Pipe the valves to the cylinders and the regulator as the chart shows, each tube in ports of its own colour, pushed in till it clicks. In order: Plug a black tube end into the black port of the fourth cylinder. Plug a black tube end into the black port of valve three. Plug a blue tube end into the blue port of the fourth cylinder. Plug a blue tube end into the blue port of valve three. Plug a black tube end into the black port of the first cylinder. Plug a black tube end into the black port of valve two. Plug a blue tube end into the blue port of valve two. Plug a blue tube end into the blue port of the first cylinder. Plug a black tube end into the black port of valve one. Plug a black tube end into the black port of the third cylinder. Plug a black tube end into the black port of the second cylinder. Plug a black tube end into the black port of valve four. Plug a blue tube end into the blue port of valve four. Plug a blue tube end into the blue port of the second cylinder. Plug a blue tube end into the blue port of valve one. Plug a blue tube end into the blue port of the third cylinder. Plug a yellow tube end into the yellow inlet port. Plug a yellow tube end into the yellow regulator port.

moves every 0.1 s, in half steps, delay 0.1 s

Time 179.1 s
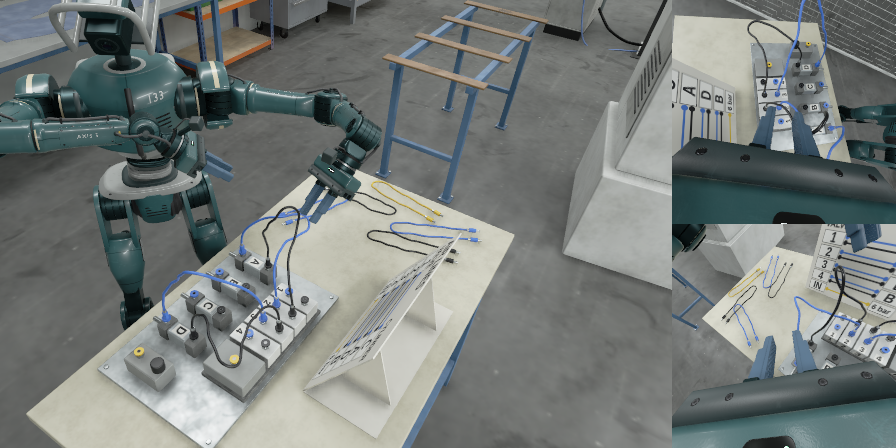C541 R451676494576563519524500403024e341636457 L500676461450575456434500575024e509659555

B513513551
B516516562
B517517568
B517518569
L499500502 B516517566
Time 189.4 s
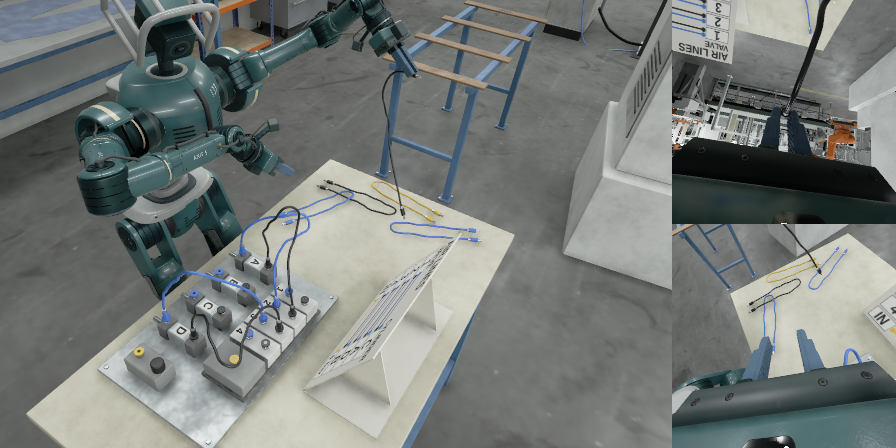C541 R484687522552568552570500429035e416640430 L560631563565565462550500586011e497638639

B506503568
B505502561
R498500499 B504501552
B504501540
B503501527
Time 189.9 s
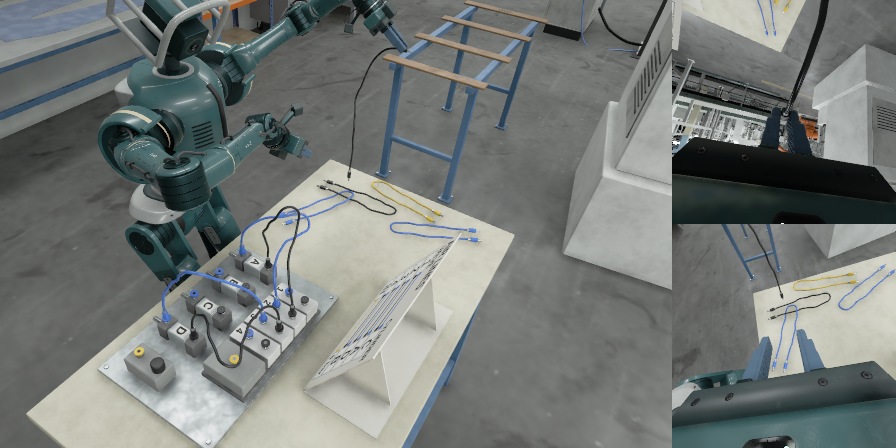C541 R492687541540568562584500445035e444640437 L557631597572565476531500595011e479638658

L501500498502500501500 B501501514
hold
hold
hold
hold
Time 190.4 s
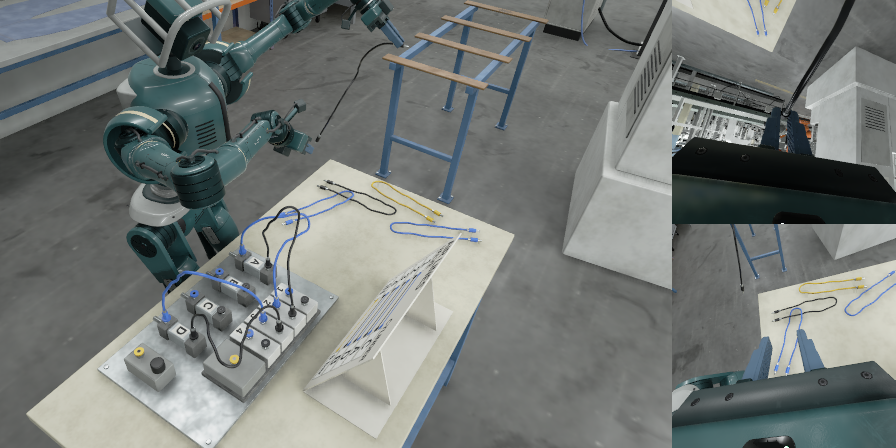C541 R492687543539568563585500447035e447640438 L556631601572566478529500596011e477638660

hold
hold
hold
hold
hold
